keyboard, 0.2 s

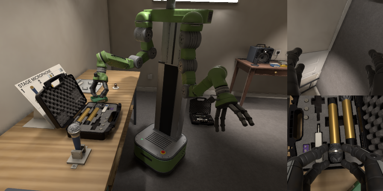R -281 467 943, -8 87 -49, -99 -1 14, 25, tips 18 -20 146, 18 20 146, -18 20 146, -18 -20 146. L 398 417 571, 13 70 -71, -30 70 64, 126, tips 18 74 147, 18 -74 147, -18 -74 147, -18 74 147. Base. Camera 590, 1 44 90, 100 -3 0

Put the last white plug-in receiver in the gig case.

R> a34 r11 w37 z3 thumb 0 -2 1 index 0 2 1 middle 0 2 0 ring 0 -3 0
